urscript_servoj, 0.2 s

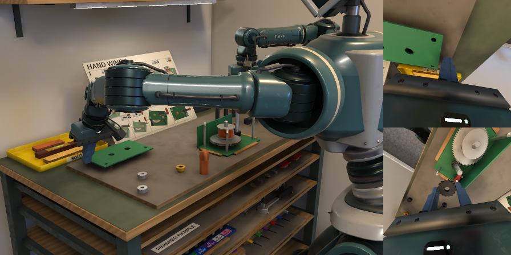R joints 104 47 -96 112 -80 91 -74, 413 -182 145, -1 -1 -100, 66 75 -2, 41. L joints 97 49 -112 81 -96 57 -145, 604 325 50, 37 1 -93, 1 100 2, 0. Torso joints 344. Base. Camera -303 941 490, 61 -72 -32, -76 -65 0
servoj([1.8069, 0.8212, -1.6803, 1.9607, -1.3940, 1.5874, -1.2852]) # right
rq_move(160) # right
servoj([1.7016, 0.8528, -1.9562, 1.4124, -1.6719, 0.9929, -2.5292]) # left
rq_move(255) # left
set_torso([0.344])
set_base([0.000, 0.000, 0.0000])

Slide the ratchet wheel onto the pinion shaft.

servoj([1.8022, 0.7155, -1.6616, 1.9287, -1.3839, 1.5766, -1.1584]) # right
rq_move(183) # right
servoj([1.7030, 0.8526, -1.9562, 1.4144, -1.6728, 0.9939, -2.5273]) # left
rq_move(254) # left
set_base([0.000, 0.000, 0.0004])
